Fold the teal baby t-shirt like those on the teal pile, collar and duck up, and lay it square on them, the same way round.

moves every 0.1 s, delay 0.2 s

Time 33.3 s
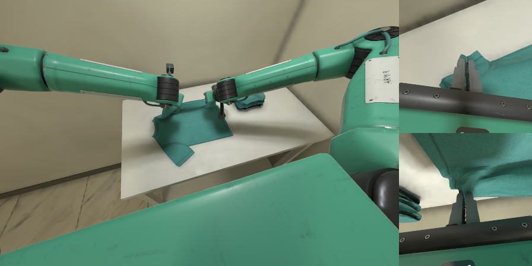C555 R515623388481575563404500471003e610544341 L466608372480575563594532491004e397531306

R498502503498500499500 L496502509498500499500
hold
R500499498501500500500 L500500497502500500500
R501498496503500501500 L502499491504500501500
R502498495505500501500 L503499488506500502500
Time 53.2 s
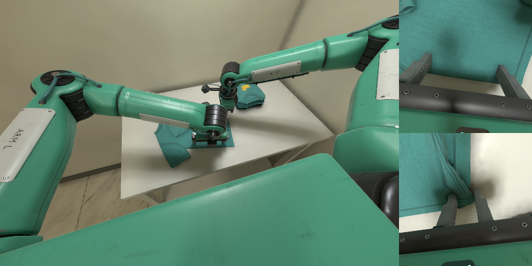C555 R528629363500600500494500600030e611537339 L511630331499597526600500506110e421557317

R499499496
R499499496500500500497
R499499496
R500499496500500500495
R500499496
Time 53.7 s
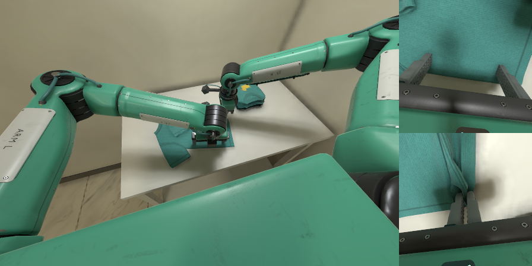C555 R528629362500600500494500600007e612538339 L511630331499597526600500506110e421557317

R500499496
hold
hold
hold
hold
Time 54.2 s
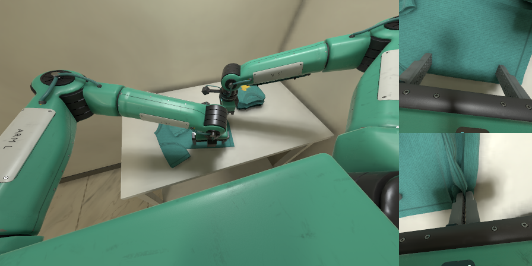C555 R528629360500600499494501600003e612538339 L511630331499597526600500506110e421557317

hold
R499496501501500500500
R499493503
R500491505
R500490506
R500489507
R500489508
R500491511e497496501
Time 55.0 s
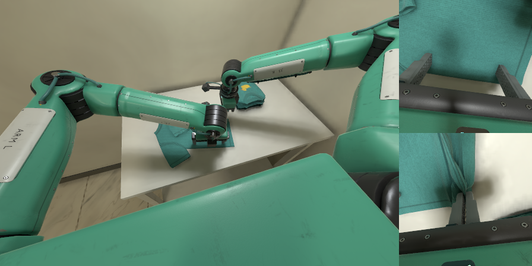C555 R529625363500600500494500600003e612536338 L511630331499597526600500506110e421557317

R500493513e495495502
R500494515
R500496516
R500498516
R500500515
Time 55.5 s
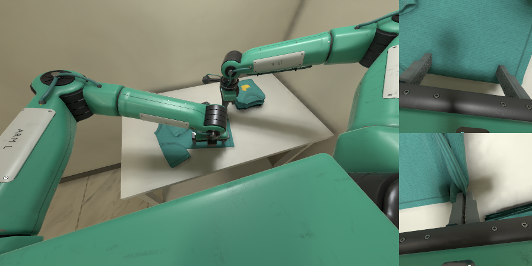C555 R529622369500600500494500600003e611534338 L511630331499597526600500506110e421557317

R500500513
R500501511
R499501509
R499502507
R499501506
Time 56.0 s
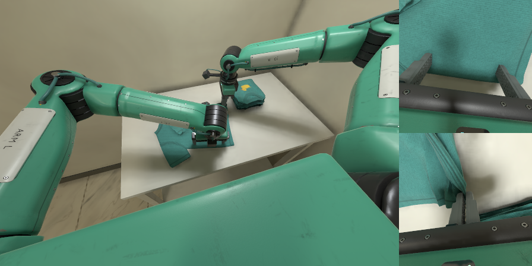C555 R529622377500600500494500600003e609535340 L511630331499597526600500506110e421557317

R500500505
hold
R499499501
R499499500
hold
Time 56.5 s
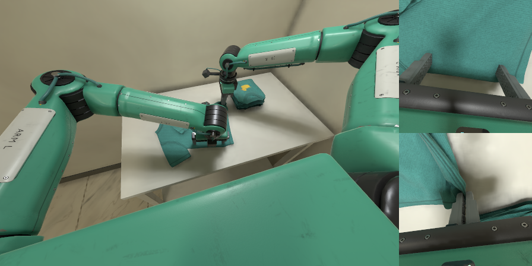C555 R529623380500600500494500600003e608536341 L511630331499597526600500506110e421557317

L500501499
R500499499
R500500498 L499499499500501500500
R500500497 L499497498
R499501497 L500495497499501501500
R499501496 L500492497499502501500
R499502495 L499491497
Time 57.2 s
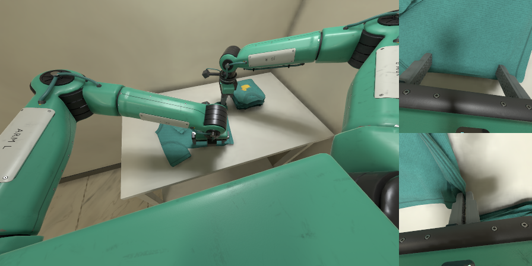C555 R529623380500600500494500600003e608536341 L511630331499597526600500506110e421557317

R500502495 L497491497499502500500
R499502495500499499500 L497490496498503500500
R499501496 L496489496498505501492
L493489494498506502500
L491489493497508502481
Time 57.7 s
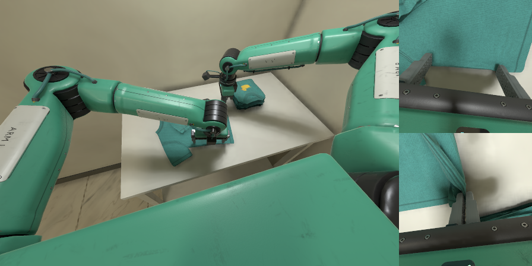C555 R529625378500600500494500600003e608537341 L511625329499597523600501502110e420554317

R500499499 L488488491497511502500
L485487489496513502488
L483488487496515502500
L481489487496517502489
L480490486495518502500
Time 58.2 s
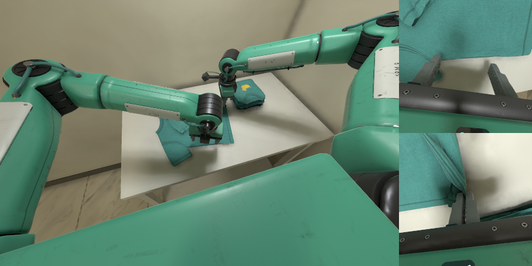C555 R529625378500600500494500600003e608537341 L506620326499598518599504484079e415550315

L479491486495518502489
L480493487495517502500
L481495487496517502492
L482497487496517502500
L483498488496516501493
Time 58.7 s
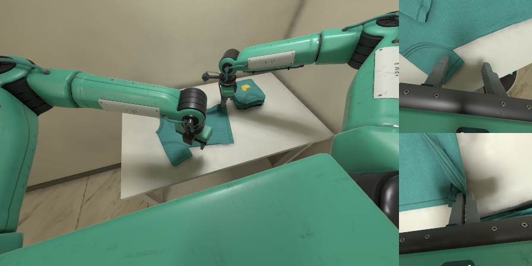C555 R529625378500600500494500600003e608537341 L496615319500599510588505454057e404547312

L484499489496514500500
L485500490497513500492
L487501491497512501500
L488501492497511501492
L490500493498510500500
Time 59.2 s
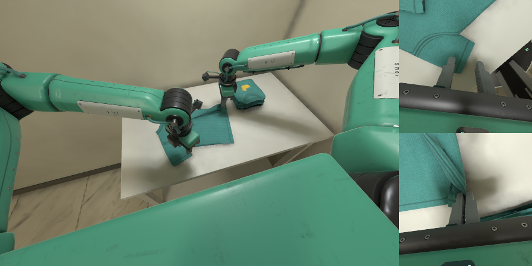C555 R529625378500600500494500600003e608537341 L487614313500600504572503430034e395547308

L491500493499508500500
L495500495499505500500
L498500498
hold
hold
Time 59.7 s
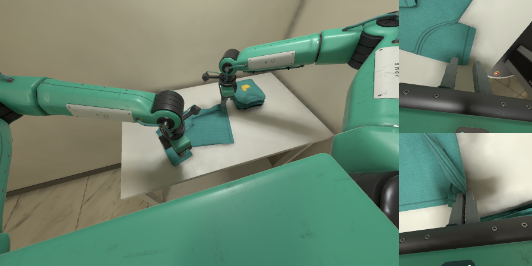C555 R529625378501600500494500600003e608537341 L482615310500600500559500419026e391548305

R499499498504500501500
R499499498508500502500
R499499497511500502500
R499499497512500501500e506497496
R499500497514499501500
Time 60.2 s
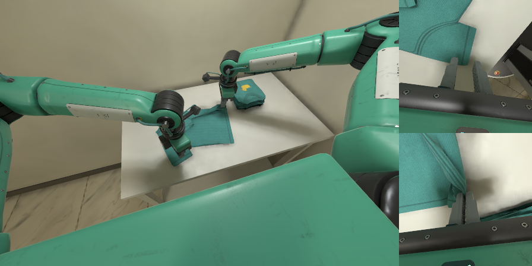C555 R529625377499600505494495600003e610537340 L482615310500600500559500420026e391548305

R499500497515499501500
R499501496516499501500
R498501496517499502500
R499502496518499502500e509517497
R499502496518499501500
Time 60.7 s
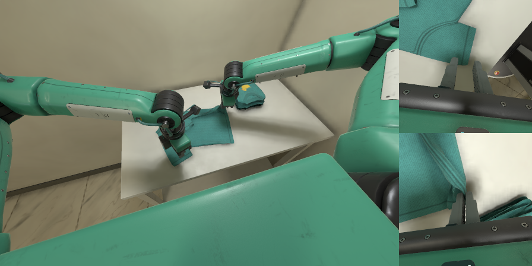C555 R529626376497595530493470595003e614536337 L482615310500600500560500420026e391548305

R499502496517499501500
R498501496515499501500
R498502496513499501500
R499502497512499501500
R500502498510499500500
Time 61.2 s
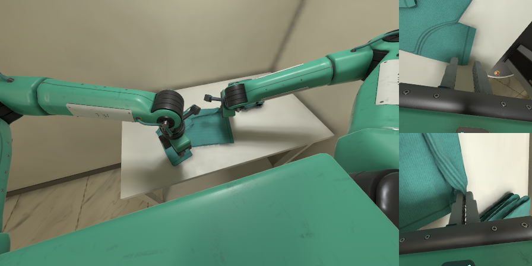C555 R528627375493582557493442581003e617544336 L482615311500600500560500420026e391548305

R500502498508499500500
R499502498506499500500
R499501498505500500500
R499500498503500500500
hold
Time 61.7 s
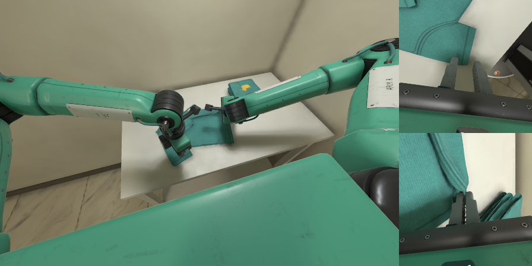C555 R528629374491571570492429570003e617549337 L482615311500600500560500420026e391548305

hold
hold
R500499498500500499500
R500499497
R500499496
R500498496500500500510
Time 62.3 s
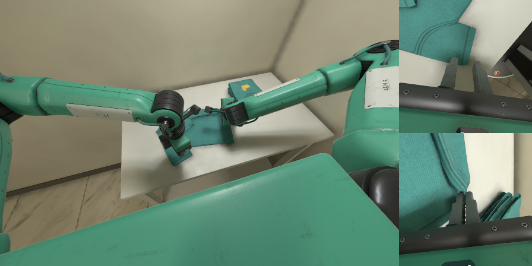C555 R528629374492570571492428569003e616549337 L482615311500600500560500420026e391548305

R500497498500500500508
R499497500501500500510
R499497501
R499497501500500499505
R499496501
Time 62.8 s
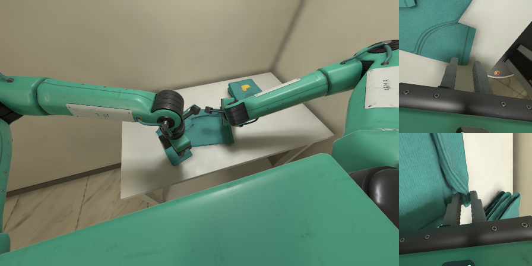C555 R528628373491569572492428569017e617549337 L482615311500600500560500420026e391548306

R499496500
R500496497499500500500
R501496493498500500500e502494499
R501495489496500500500
R500494488495500499500
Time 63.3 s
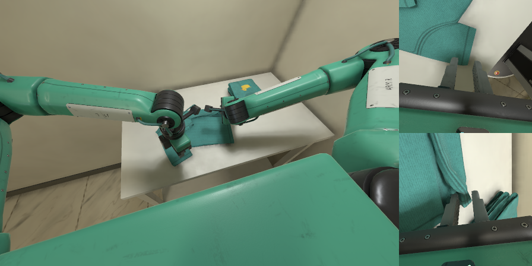C555 R528627373492570571491429570022e617548337 L482615311500600500560500420026e391548305

R500493486494500499500
R501492484493500499500
R502490482490500499500
R501488480488500499500
R501485480486500498500e504483495
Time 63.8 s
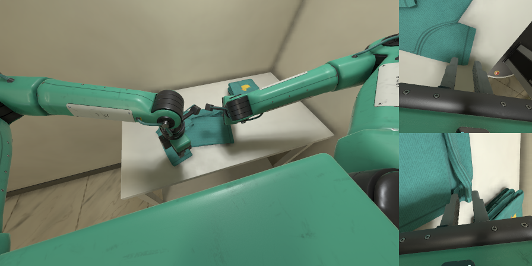C555 R529624366493578563490437577022e618545336 L482615311500600500560500420026e391548305

R501485479484500498500e502482495
R500486479483500498500
R500488480484500498500
R500491483486500498500
R500494485488500499500
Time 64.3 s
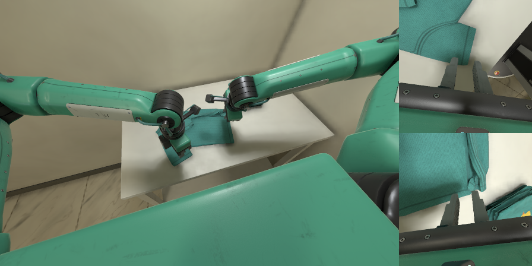C555 R530617356495592539488460591022e621537333 L482615311500600500560500420026e391548306

R499496487490500499500
R500497488492501499500
R500498490494501499500
R500498492495500499500
hold
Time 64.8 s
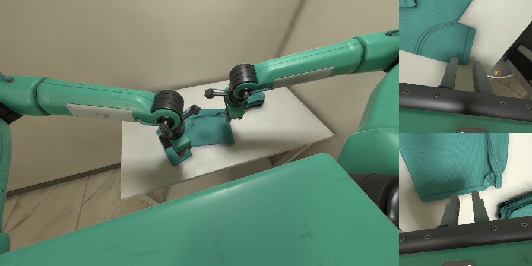C555 R530614348498598520488480597022e621535332 L482615311500600500560500420026e391547305

R499499498499500500500
hold
hold
R501500498 L499500499500492500500
R501500496499500500500 L499500499500484500500
R501501494 L500500500500480500500
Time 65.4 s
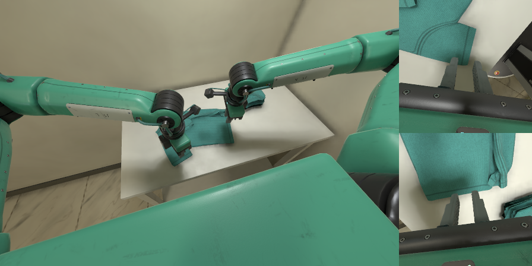C555 R530614348498598517488482598022e621535332 L482615311500600500560500420026e391547305

R501501494499501500500 L500500500500480500500
R502501494499501499500 L500501499500480500500
R502500494498500499500 L500501499500481500500
R501500493498500500500 L500501499500481500500e499499500
R501501493 L500500500500481500500
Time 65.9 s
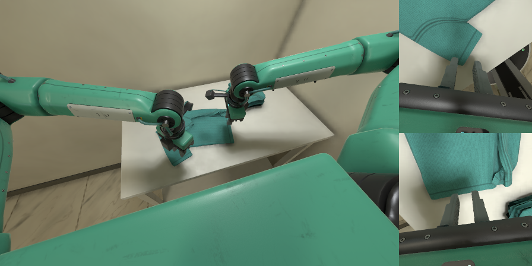C555 R531615345499599516489484598022e621535332 L482615311500600500583500444026e391548306

R502501492499501500500 L500500500501481500500
R502501492498501500500 L500501499501480500500
R501501492 L500501499500480500500
R501502492498500500500 L500501499500481500500
R502502492 L500501499500481500500
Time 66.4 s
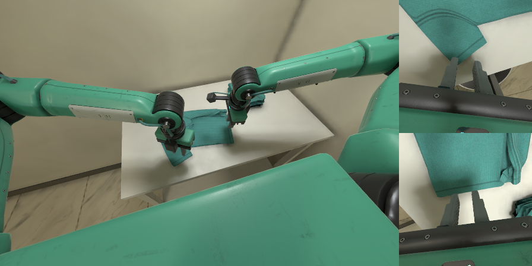C555 R532616342499599512490488599022e623537331 L483617311500600500598500480026e391549306

R502502492498500499500e500498500 L500501499500481500500
R502502492498501499500 L500501500500481500500
R501502492498501500500 L500501499500481500500
R501503492 L500501499500480500500
R502503493498500500500 L500501499500480500500e500499500
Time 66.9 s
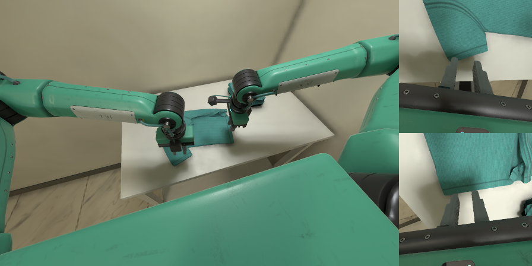C555 R533618338500600509490491599022e623536330 L483617311500600500599500515026e391550306

R501503494 L499502499500481500500
R501503494499500500500 L499502499501481500500
R501504493499500499500 L499502499500481501500
R501503494498500499500 L500502499500480501500
R500503494498500500500 L500502498500480500500
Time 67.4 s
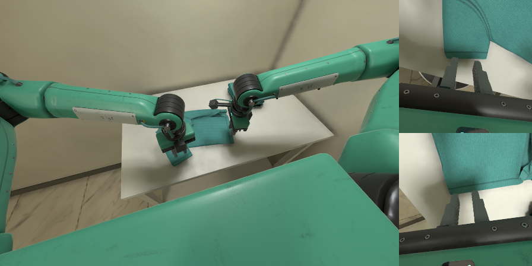C555 R534620335499600506491494599022e624538330 L483619311500600500589500546026e391550306

R500504495 L500502498500481500500
R500504495499500500500 L499502498500481500500
R499503495 L499503498500481500500
R499503496499500500500 L499503499500480500500
R499503496499500500500 L500502499501480500500
